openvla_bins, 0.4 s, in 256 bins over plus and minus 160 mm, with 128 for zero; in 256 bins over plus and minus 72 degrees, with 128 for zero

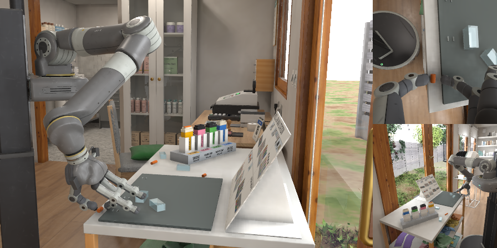R -247 245 1073, 25 86 45, 95 -13 -29, 24, tips 0 -25 158, 30 122 159, 0 23 160, -30 123 159. Base. Camera 438, 1 -99 -17

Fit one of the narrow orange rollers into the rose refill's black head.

128 131 129 128 128 128 26 128 132 128 128 128 128 128 125 128 128 128 128 128 128 128
